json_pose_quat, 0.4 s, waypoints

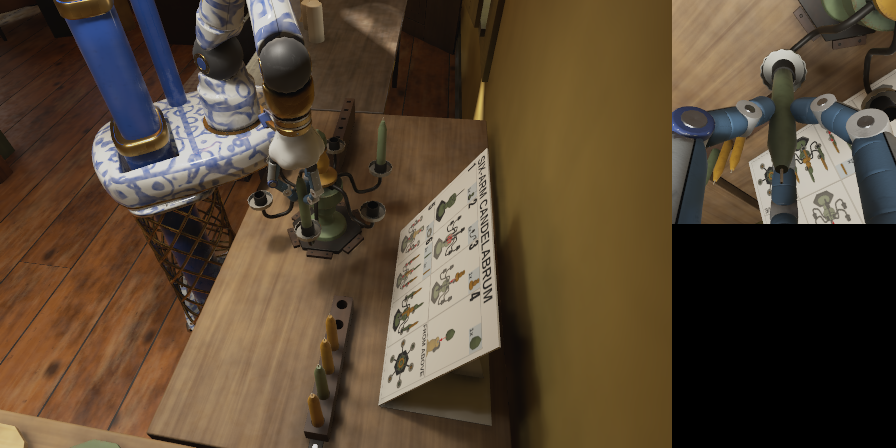R 92 -439 1009, 0 3 -100, 97 -24 -1, 13, tips 0 -16 146, 12 7 145, -12 7 145. Base. Camera -67 -1019 1551, 24 64 -72, 91 -40 -5
{"arm": {"position": [0.092, -0.439, 1.009], "rotation": [0.013, -0.788, -0.615, -0.012], "gripper": 0.013, "thumb": [0.000, -0.016, 0.146], "index": [0.012, 0.007, 0.145], "middle": [-0.012, 0.007, 0.145]}, "base": [0.000, 0.000, 0.000]}

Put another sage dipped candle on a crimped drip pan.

{"arm": {"position": [0.092, -0.439, 0.996], "gripper": 0.000, "thumb": [0.000, -0.006, 0.141], "index": [-0.002, -0.001, 0.138], "middle": [0.001, 0.000, 0.137]}}
